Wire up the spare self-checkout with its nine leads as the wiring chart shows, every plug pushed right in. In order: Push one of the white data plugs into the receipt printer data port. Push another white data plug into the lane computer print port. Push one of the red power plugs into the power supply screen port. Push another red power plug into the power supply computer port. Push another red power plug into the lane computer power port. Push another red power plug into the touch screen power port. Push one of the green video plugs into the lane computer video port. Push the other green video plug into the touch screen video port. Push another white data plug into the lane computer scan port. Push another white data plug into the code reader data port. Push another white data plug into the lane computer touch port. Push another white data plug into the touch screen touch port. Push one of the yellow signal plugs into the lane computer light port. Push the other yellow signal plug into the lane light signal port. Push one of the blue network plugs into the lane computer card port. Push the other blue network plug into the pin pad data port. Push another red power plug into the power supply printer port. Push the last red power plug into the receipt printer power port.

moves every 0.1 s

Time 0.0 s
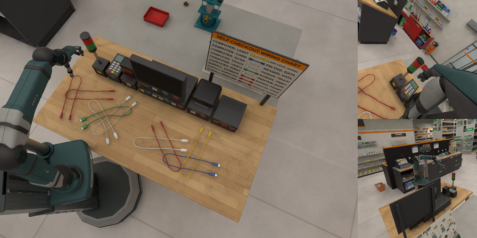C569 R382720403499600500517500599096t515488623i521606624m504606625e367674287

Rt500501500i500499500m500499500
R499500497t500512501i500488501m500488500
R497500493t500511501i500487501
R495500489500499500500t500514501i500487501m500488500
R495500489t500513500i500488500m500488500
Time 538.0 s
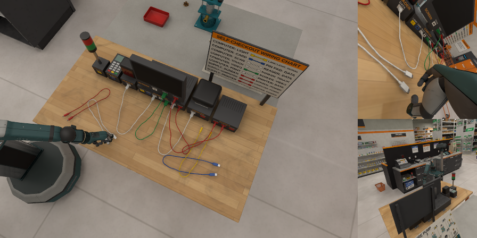C569 R401801329510597478592500539015t517526606i517568607m507544574e293708319

R498506507504504502500
R497510510506506502500
R497512511507507502500
R498514509505506502500
R499515505503503501500
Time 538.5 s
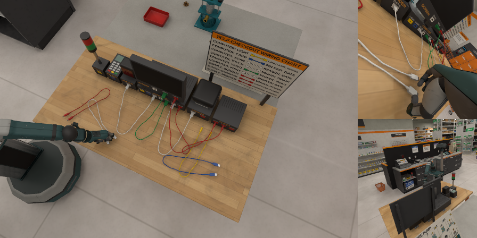C569 R399806333504599486596500530015t517526606i517568607m507544574e294710320

R499515501
R499513500
R500508500
hold
hold
Rt501505500i500496501
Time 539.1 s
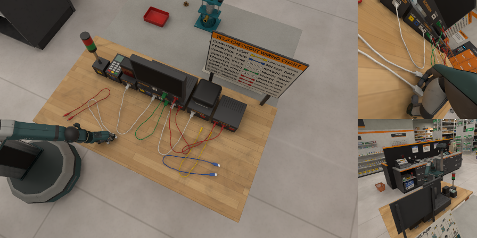C569 R399810334504599487596499529015t517526606i517568606m507544574e296712320

hold
hold
Ri500496501
hold
Rt500497500i500496501
Ri500496501
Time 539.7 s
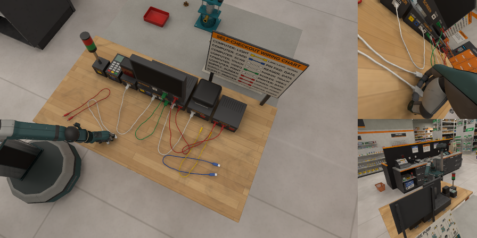C569 R400810334505599487596499529007t517530606i518562607m507544574e296712320

hold
Ri500496501
Rt500499501i500496501
hold
Ri500496501
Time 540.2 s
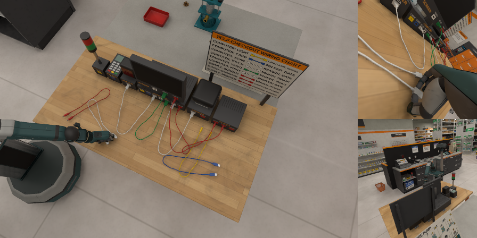C569 R400810334505599487596499529008t517527606i518558607m507544574e296712320

Rt500503499i500498499
Rt501510496i502493496m500500497
Rt502516493i503488492
Rt501516493i503486492m500500497
Rt500516492i503484491m500500497
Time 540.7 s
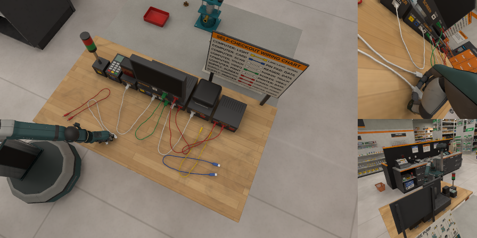C569 R399810334505599487596499529005t519531606i518558607m507544571e295712320

Rt500515492m500500497
Rm500500497
Rm500500497
hold
Rm500500497
R500500499
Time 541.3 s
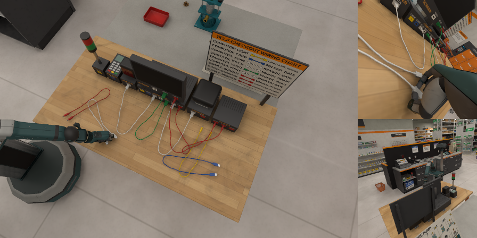C569 R399810334505599487596499529004t519532607i519558608m507544566e295712320

R500491499m500500497
R500479500498498499500i504482489
R499468503496494495500t499511493i502485491m500501498
R497466506494490492500t499506496i502489494m500501498
R497470508492488489500t498505496i501490494
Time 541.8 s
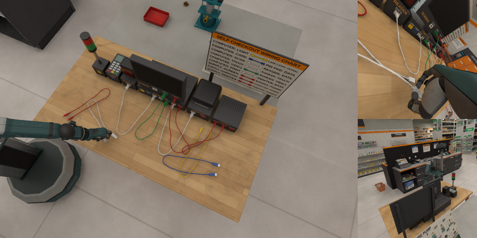C569 R399799335512598483593495536004t519532607i520558609m507545563e291705321

R497474508491487488500
R497476509491488488500i502490494
R497476509491488488500
R497475509490488488500
R497474509490489488500
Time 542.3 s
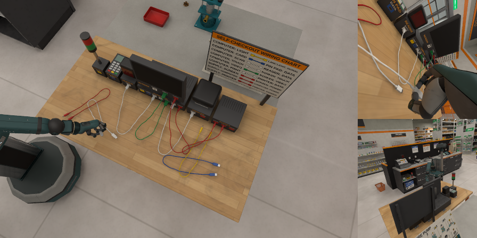C569 R399785339537589472580484557005t518532607i519558609m507545562e283697322

R497475509490489487500
R497476509489489487500
R497476509489490487500
R497475509489491487500
R497475509489491487500
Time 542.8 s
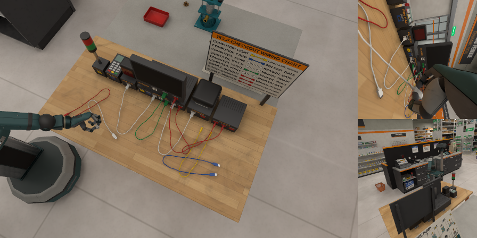C569 R398772343562571466564480574005t518532607i519558609m507545562e276691323

R497474509488492486500
R497472509488492486500
R497468509488493486500
R497464509488493486500
R497460510488494486500
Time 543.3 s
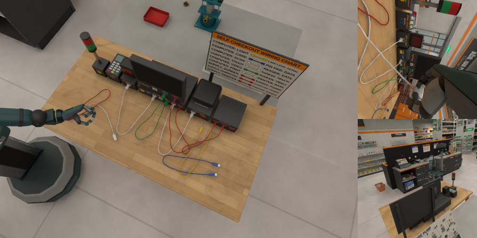C569 R397755348581545463548484586005t518532607i519558609m507545562e269687323

R497455510489495486500
R497449509489496486500
R497447508490496487500
R497446508492497490500
R498445507493498492500t499504497m500500501
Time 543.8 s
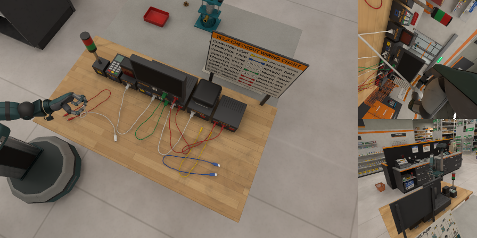C569 R396728353591519464538490592005t518532607i519558609m507545562e260682323

R498444505495498493500
R498444504496499494500t500505496i502489493
R499444504496499495500t499504497
R499444505496499495500t500506496i502488492
R499444505497499495500t499508495i501487491
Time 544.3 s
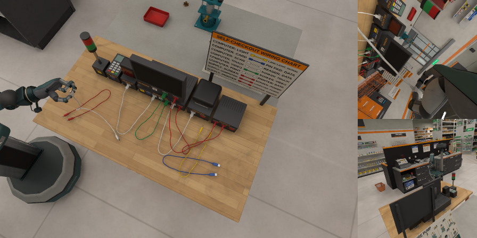C569 R396699355594506465535494593005t518532607i520558608m507545563e253679321

R498444505497499495500t499509494i501485490
R498444504497499495500t500511494i499485490
R498444505497499496500t501513492i497484489
R499444505497499496500t502514492i501483488
R499444504497499495500i502482488
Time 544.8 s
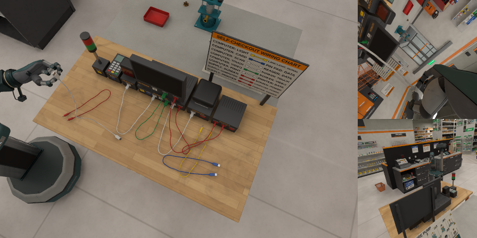C569 R395669358594497467533497594005t517532607i519558608m507545563e252678321

R499445504497499495500
R498447504497499495500
R498455504497499496500
R499468503498500497500
R500481502499500498500
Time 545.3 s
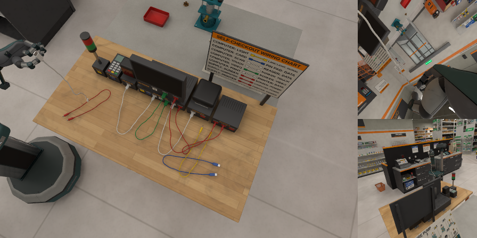C569 R394645359594489468532499595005t519532607i519558608m507545563e258681324

hold
R499498500t499510493i502485490
Rt499506496i502489493m500500499
Rt499504496i501490494
hold
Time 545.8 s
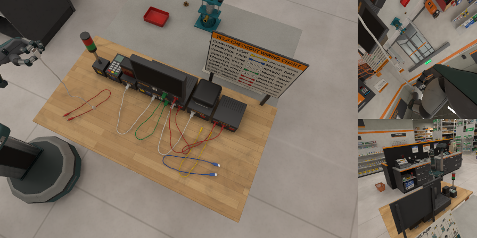C569 R394643360594488468532499595004t518532607i521558608m507545562e258681324

hold
hold
hold
hold
hold
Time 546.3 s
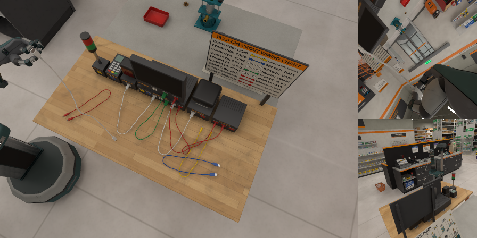C569 R394643360594488468532499595005t518532607i518558608m507545562e258681324

hold
hold
hold
R500499500
hold
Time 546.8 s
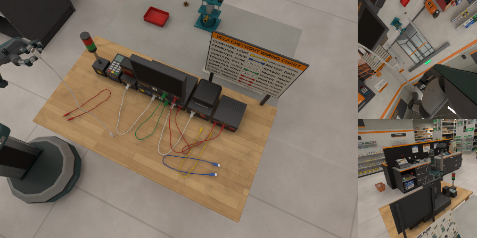C569 R394643360594488468532499595005t518532607i518558608m507545562e258681324

hold
hold
hold
hold
hold
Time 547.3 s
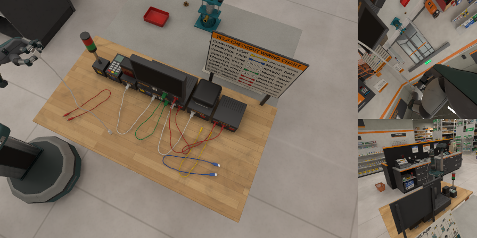C569 R394643360594488468532499595005t518532607i518558608m507545562e259681324

hold
hold
hold
hold
hold
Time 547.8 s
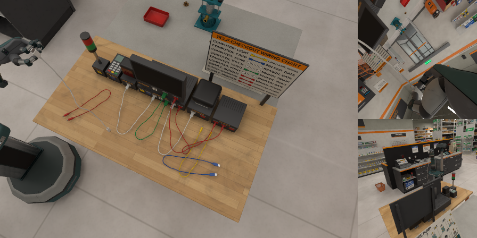C569 R394643360594488468532499595005t518532607i518558608m507545562e259681324

hold
hold
hold
hold
hold
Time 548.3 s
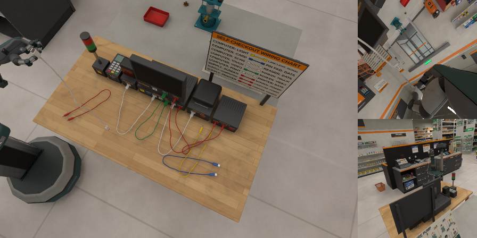C569 R394643360594488468532499595005t518532607i518558608m507545562e259681324

hold
hold
hold
hold
hold
